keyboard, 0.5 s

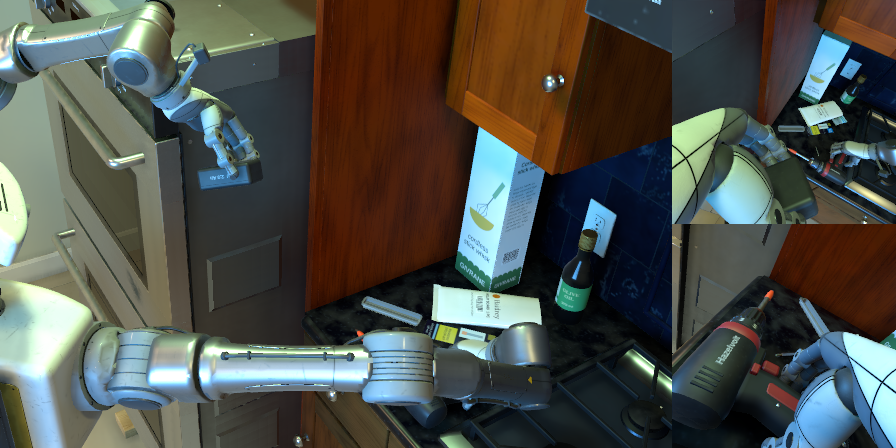R 293 1188 1118, -11 99 -5, -44 0 90, 53, tips 13 17 134, 25 86 136, 6 85 136, -10 87 131. L -114 696 1114, 50 72 -47, -27 -39 -88, 52, tips 13 -17 134, 25 -85 135, 7 -86 135, -11 -86 131. Camera 1214, 3 58 81, 100 -5 0

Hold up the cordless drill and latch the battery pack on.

R> x26 thumb 4 40 -12 index -1 -25 -6 middle 0 -16 -4 ring 0 -7 0 L> x15
